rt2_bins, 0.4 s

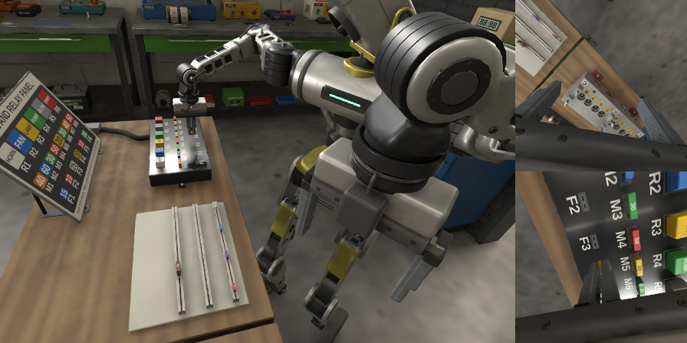R 122 -535 70, 0 0 -100, 83 -55 0, 4. L 464 192 368, 0 0 -100, 0 100 0, 110. Base. Camera 695 229 634, -62 -48 -62, -65 75 8

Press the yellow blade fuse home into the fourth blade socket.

0 116 114 118 128 128 128 255 128 128 128 128 128 128 0 128 128 128
